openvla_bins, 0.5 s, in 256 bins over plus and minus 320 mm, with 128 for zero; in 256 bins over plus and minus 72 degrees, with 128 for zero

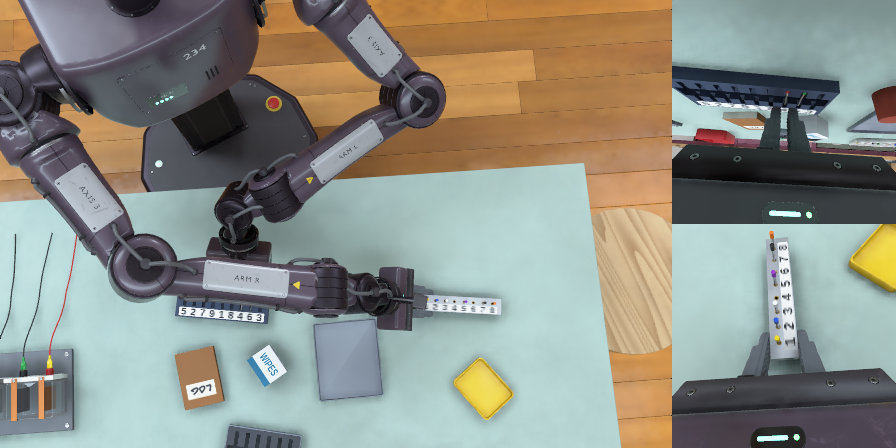R 170 150 1305, 66 16 74, -6 99 -16, 30. L -179 136 1288, -7 80 59, 100 8 -1, 7. Base. Camera 1332, 1 -16 -99

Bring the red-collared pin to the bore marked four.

128 128 128 128 128 128 3 128 129 133 128 128 128 20 128 128 128
